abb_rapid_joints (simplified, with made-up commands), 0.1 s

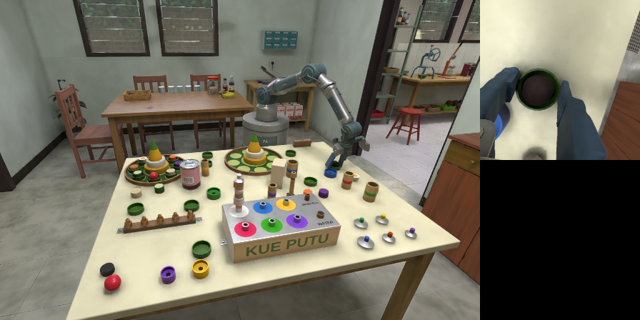R joints -37 58 78 13 57 13, 482 404 19, -28 3 -96, -25 96 10, 67. Torso joints 269. Base. Camera 1794 -158 694, -89 -1 -45, -2 100 1
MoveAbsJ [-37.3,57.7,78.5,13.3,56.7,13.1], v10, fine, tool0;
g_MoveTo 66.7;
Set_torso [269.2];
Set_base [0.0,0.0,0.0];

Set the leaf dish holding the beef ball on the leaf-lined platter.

MoveAbsJ [-36.7,55.5,81.3,13.4,56.1,12.4], v150, fine, tool0;
g_MoveTo 64.6;
Set_base [0.1,-0.1,0.0];
